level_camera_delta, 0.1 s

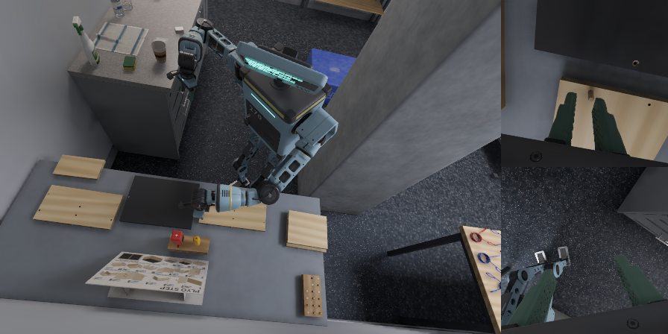R -193 981 961, -6 100 -5, -65 0 76, 70. L -70 1232 387, 1 100 -2, 10 2 99, 20. Base. Camera 2058, 13 87 48, 99 -15 0

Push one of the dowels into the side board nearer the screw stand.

R500500500 L499502494500500500500 B500500500
